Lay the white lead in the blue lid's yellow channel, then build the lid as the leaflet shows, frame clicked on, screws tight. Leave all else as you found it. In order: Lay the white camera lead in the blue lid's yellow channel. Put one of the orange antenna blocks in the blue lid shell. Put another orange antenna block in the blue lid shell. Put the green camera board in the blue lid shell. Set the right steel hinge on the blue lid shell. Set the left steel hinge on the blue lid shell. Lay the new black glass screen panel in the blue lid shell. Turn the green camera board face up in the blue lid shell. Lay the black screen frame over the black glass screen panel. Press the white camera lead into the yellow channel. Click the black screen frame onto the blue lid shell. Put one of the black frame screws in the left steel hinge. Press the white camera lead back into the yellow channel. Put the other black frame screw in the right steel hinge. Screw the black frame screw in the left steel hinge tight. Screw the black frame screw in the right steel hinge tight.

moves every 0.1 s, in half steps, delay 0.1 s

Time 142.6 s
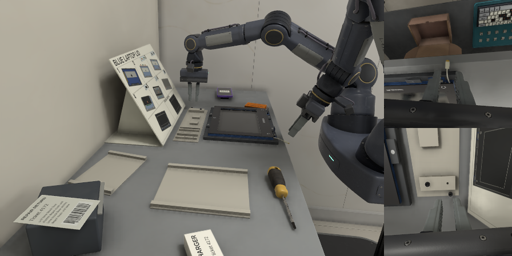C522 R503594549499600502401499511017e572520513 L581595465456588517464500407022e589487404

R500502500498502500500
hold
R502498500
hold
hold
hold
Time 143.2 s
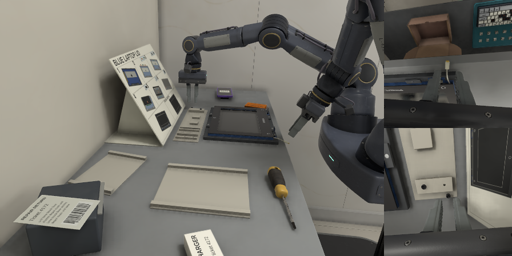C522 R503595549500600500401500514017e572521514 L581595465456588517464500407022e589487404

hold
hold
R502498498
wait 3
R502504500 L498504502500498500497
R500510500 L497510503
R500516502 L493520506500498500500
R500520502 L491526506500496502500
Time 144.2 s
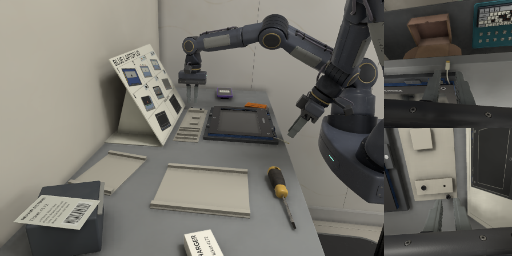C522 R502596548500600500401500514017e571522514 L580596465456588517465500406022e588487405

R502520502 L491524504
R502518500 L493520504
R502510500 L494514501500500500500
R502506500 L496510501
R502502500 L498504500
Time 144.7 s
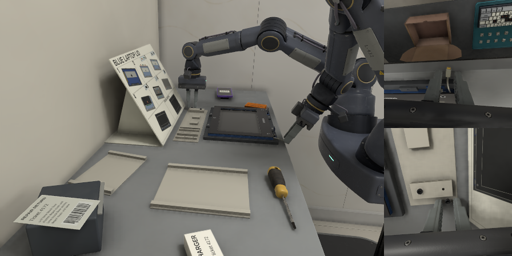C522 R502601549500600500401500514017e570524514 L578602466456588516466500406019e581492410

hold
hold
R502498500502500500489 L502498500500500500488
L502500500
R502498498500500500500
hold
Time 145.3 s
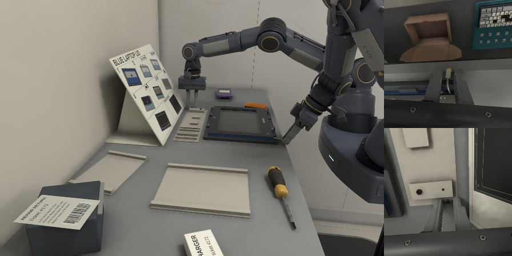C522 R502602549500600501401500514017e570524514 L577603467456588516467500406019e580492411

hold
hold
R502498500500500500497
L502498500500500500497
hold
hold
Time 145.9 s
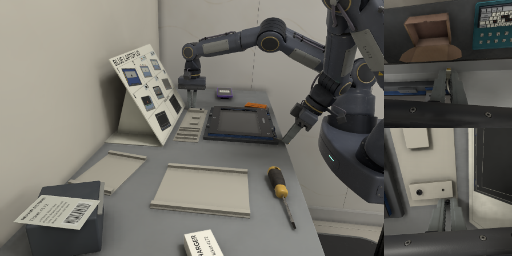C522 R502602549500600500401500514008e570524514 L577603466456588516467500406007e580492411

hold
R502492500 L502498498500498500500
R502484500 L502496498500496498500
R504472499 L503494497
R505464497 L505494497500496498500
R513460495
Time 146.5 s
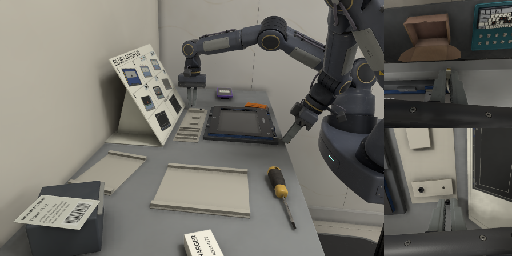C522 R502598549500600500401500514008e571523514 L577602466456589515468500405007e581492410

R517462494 L506498499
R517468494
R513478493 L504500499
R507488496
hold
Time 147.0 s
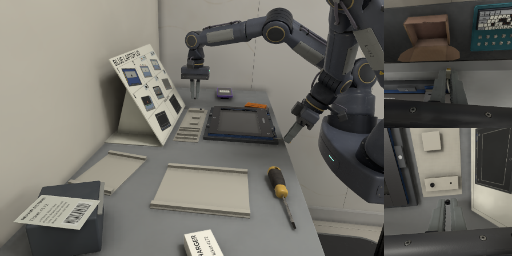C522 R505591547500600500401500514008e574517512 L578602466457589514469500405007e581491410

R502498500
hold
R504498499
R505494497500498500500
R506488492500496500500 L502500500
R514482482500492500500e508488482 L502502500
R522480472500488500500 L502502500500500500509
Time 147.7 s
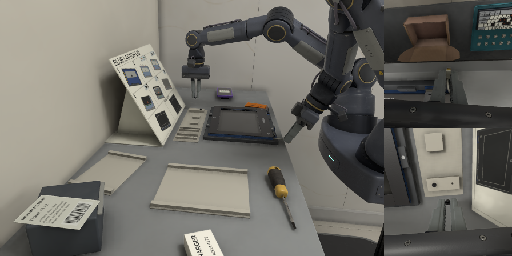C522 R506589547500600500401500513008e575515512 L578602466457589514469500405007e581492410

R532480460500484500500 L502502500
R540482450500480500500
R548488442500478500500 L500500500
R551494437500476500500
R553498436500476500500 L500498500
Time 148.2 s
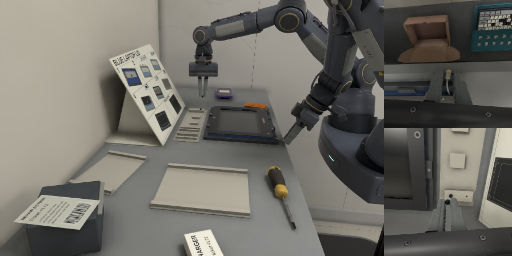C522 R514585536500600500400500498008e582506503 L578602466457589514469500405016e581492411

R553498436500476500500 L502494500
R553498435500476500500 L502484500
R553498435500476500500 L502472498
R553498435500476498500 L496458493
R551498437500478498500e542478468 L490450484500498500500e547474444
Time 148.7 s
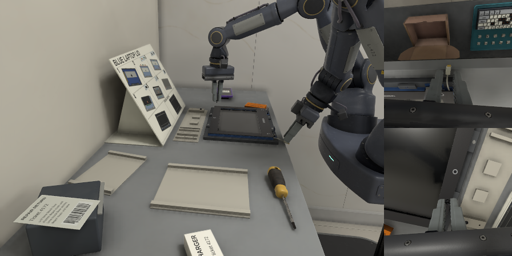C522 R527585519500600500403500477008e594495493 L578600466457589514469500405016e584490408

R551498437500476500500 L478446466500494500500
R551498437500476500500 L467450448500490500500
R551498437500476500500 L455456428500488500500
R553500435500476500500 L443464413498486500500
R551498437500476500500 L436474402498486502500
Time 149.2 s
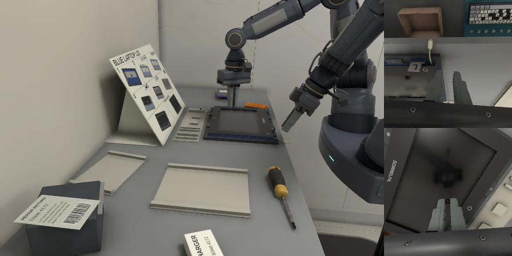C522 R540585503500600500410500457008e606489486 L571587455456589512475501403016e601483390

R551500437500476498500 L433478396498486502500
R552498439500478498500 L433480396500486502500
R552500439500478500500 L434480400500486502500
R551502437500476500500 L445482412498486502500
R548506442500476500500 L458484432498490502500
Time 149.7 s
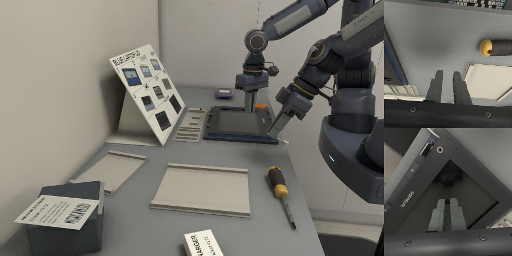C522 R553585486500600500421500439008e618484482 L553582429454589506488501401016e622480382

R544510449500478500500 L471488453498494502500
R540516458500482500500e521500483 L483492471500496500500
R530524469500486500500e511504483 L493496487
R522526479498490500500e501506485
R512524491500494498500e494506491
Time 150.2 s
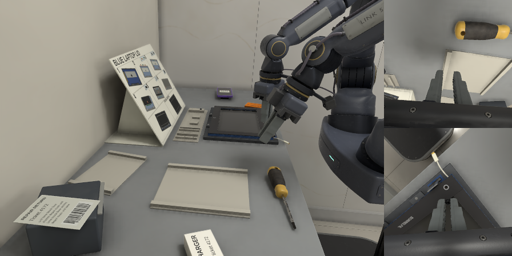C522 R563589474500600501433501426008e625483479 L546579418453588504494501400016e625479382

R508520498e492506494
R504514501
R504508501
R502504502
hold
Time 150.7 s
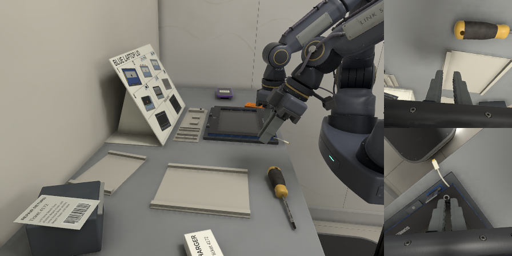C522 R564594472501600501435501424008e624485477 L546579418453588503494501400016e625479382

hold
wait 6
R503498503 L503498503
hold
hold
hold
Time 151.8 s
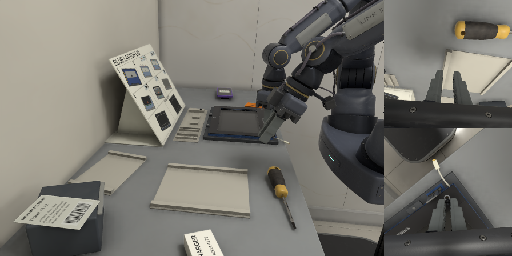C522 R564594473501600501435501424008e623485477 L546579418453588503493500400016e625479382

R502502502
R502506502
R503508503
R503508503
R502508502
hold
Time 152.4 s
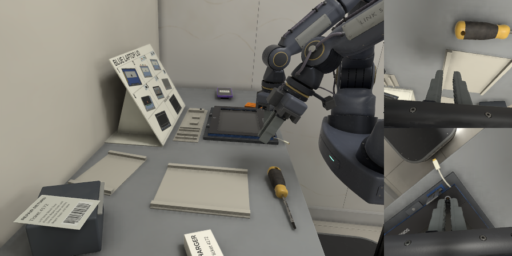C522 R564596473501600501435501424008e623485477 L546579418453588503493500400016e625479382

R502504502
hold
R500504502
R500504502
R500506502
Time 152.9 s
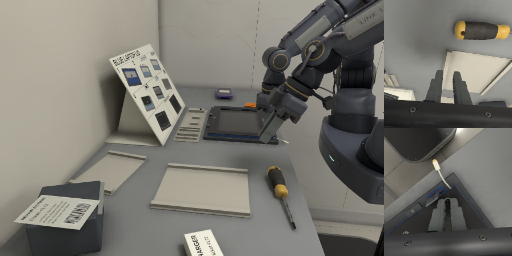C522 R565597473501600501435501424008e622486476 L546579418453588503494500400016e625479382

R502504502
hold
hold
R502500502498500500505
hold
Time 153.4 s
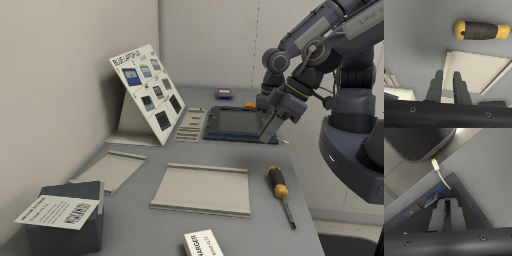C522 R564598473501600501435501424008e621486476 L546579418453588503494500400016e625479382

hold
hold
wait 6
R502494502
R502486502
R499474504500498502500
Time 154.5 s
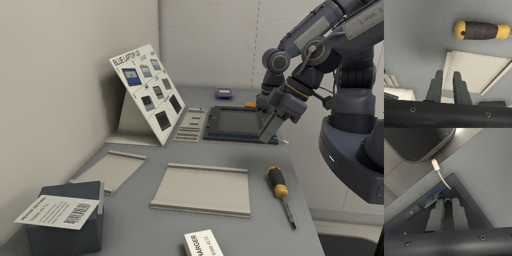C522 R564598473501600500435500424013e621486477 L546579418453588503494500400016e625479382

R492462512500496502500
R480458529500490500504
R464464549500482500500
R445476572500474500500
R431486592500468500500
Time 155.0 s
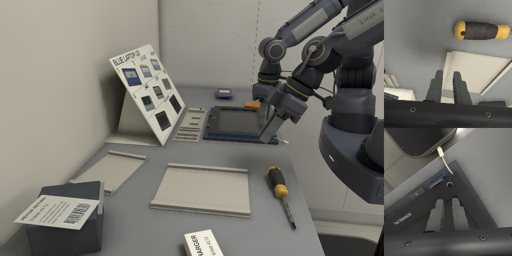C522 R560590478500600500441500419013e622483482 L546579418453588503493501400016e625479382

R421494604500466500500e432512551
R416498610500464500500
R417500605500464502500
R418498607500464502500
R416498608500464502500
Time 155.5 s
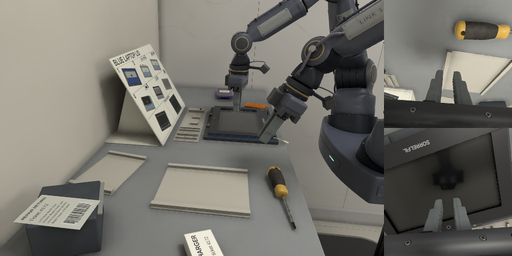C522 R540588504500600500468500405017e605486497 L546579418453588503493500400016e625479382

R416498608500464500500
R419502605500464500500
R426508597500466502500
R438516580500472502500
R452524560500476502500
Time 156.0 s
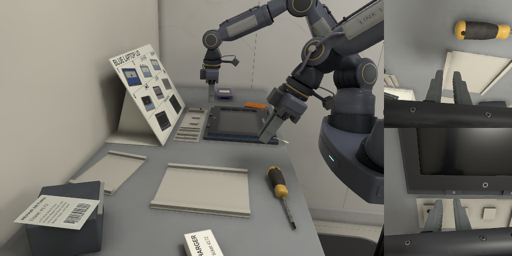C522 R519589531500600500499500400017e588498513 L546579418453588503493500400016e625479382

R470528540500484502500
R485522522500490502500
R494512510e488516501
Re493508495
R502500500
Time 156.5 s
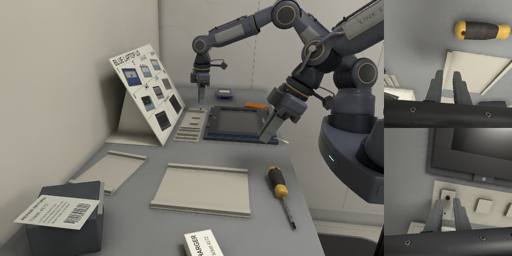C522 R511594541500600500512500401017e581506519 L546579418453588503494500400016e625479382

hold
hold
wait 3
R502504500
R502510500
R502518500500498498500
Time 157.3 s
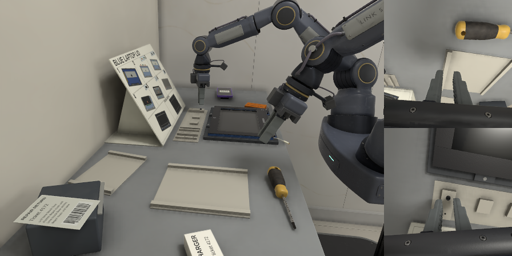C522 R511595541499600500512500401017e581506518 L546579418453588503494500400016e625479382

R500522500
R500520500
R502514500
hold
hold
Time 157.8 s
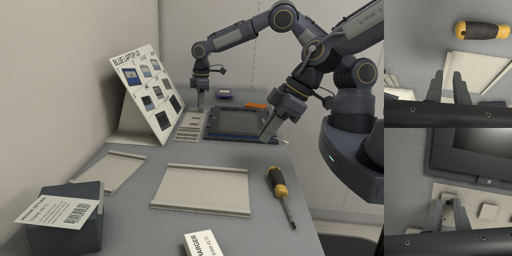C522 R511600541500600500513500401017e579509519 L546579418453588503494500400016e625479382

hold
R502498500500500500490
R502500500
hold
hold
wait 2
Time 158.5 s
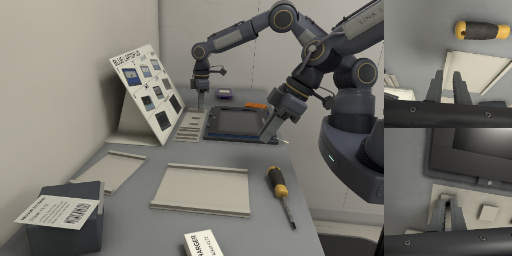C522 R511600541500600500513500401008e579509519 L546579418453588503494500400016e625479382

R500498500500500500497
hold
R502500500
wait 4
R502496502 L504500507502494500500
R502492502 L508500517505486497497
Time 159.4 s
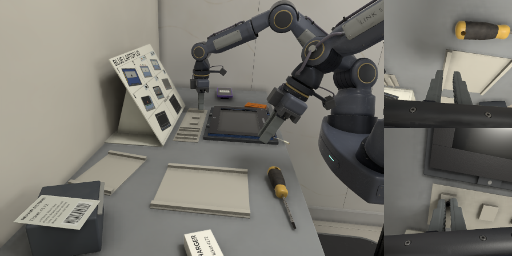C522 R511600541501600500513500401007e579509519 L546579418453588503494500400016e625479382

R502482502500498502500 L511502530513474493500
R506472499500494502500 L517504545518462488500
R510458498500484500500 L523506563523448482500
R516450498500472498500 L528508576526436480500
R527448500500458500500 L529510582526428480500
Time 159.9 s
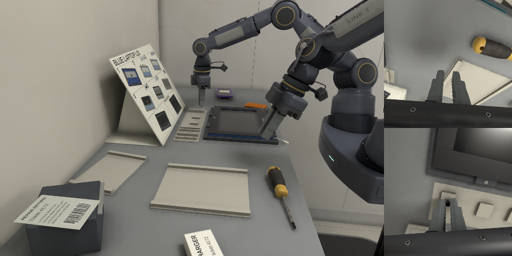C522 R512595540500600500518500402007e581506519 L549580427460592502521511403013e618480382

R536456498500446500500 L531510583524426480500e422518520
R544468496500434500500 L531508583522426479500
R552480496500428500500 L531508583522424479500
R558490495500424500500 L532508585518420479500
R558496495500422500500e543466519 L531510583514420478500
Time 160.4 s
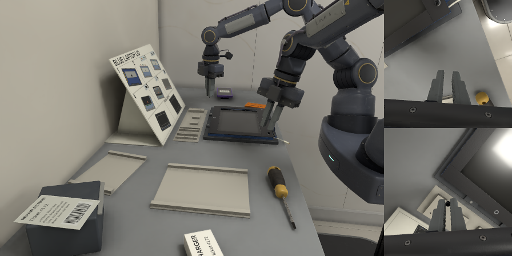C522 R521586540500600500563500422007e591496523 L556583449477597501578519440013e600484388

R558498495500420500500e541470519 L529516580512424479500
R560498494500420500500 L527522572510426479500
R561498496500422500500 L524524558505436485500e469512562
R561498496500420500500 L519524547503446487500e486504563
R560498494500420498500 L513522532502462491500e500496555
